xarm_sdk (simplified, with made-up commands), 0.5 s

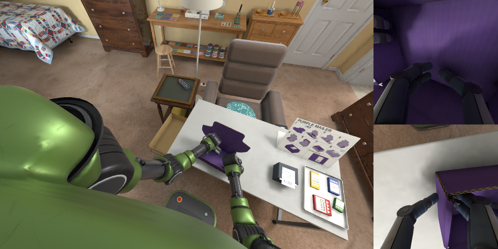R 452 -129 750, 21 11 -97, 6 99 13, 11, tips 0 -1 142, 12 28 146, -12 27 146. L 530 0 744, 13 -47 -87, 16 88 -45, 12, tips 0 14 144, 12 -15 147, -12 -15 147. Base. Camera 94 31 1712, 49 24 -84, 44 -90 0
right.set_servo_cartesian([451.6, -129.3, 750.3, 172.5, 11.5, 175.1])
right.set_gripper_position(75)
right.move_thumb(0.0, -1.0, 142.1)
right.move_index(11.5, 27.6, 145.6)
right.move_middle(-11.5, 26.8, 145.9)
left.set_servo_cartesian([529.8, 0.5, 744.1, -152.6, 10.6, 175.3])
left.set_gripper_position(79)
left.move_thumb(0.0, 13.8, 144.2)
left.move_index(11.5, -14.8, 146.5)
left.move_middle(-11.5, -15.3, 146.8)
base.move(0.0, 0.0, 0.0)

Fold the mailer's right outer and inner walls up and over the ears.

right.set_servo_cartesian([455.3, -128.2, 751.0, 172.0, 11.8, 174.8])
right.set_gripper_position(0)
right.move_thumb(0.0, 14.1, 133.1)
right.move_index(11.5, 10.5, 140.6)
right.move_middle(-11.5, 10.4, 141.0)
left.set_servo_cartesian([525.1, -0.6, 800.7, -152.3, 10.2, 175.2])
left.set_gripper_position(71)
left.move_thumb(0.0, 15.7, 145.5)
left.move_index(11.5, -13.6, 146.1)
left.move_middle(-11.5, -14.3, 146.4)
